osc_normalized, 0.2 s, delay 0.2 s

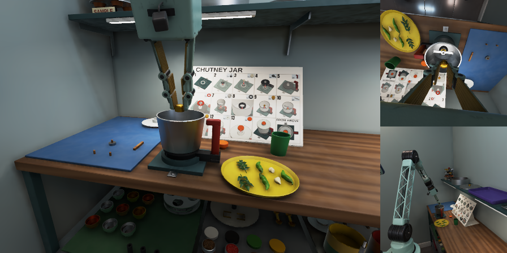R 733 -214 180, 15 -35 -92, 94 35 2, 24. Camera 416 180 266, 55 -78 -30, -81 -58 1

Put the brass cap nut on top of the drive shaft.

[0.000, 0.003, -0.105, 0.008, -0.004, 0.012, 0.82]
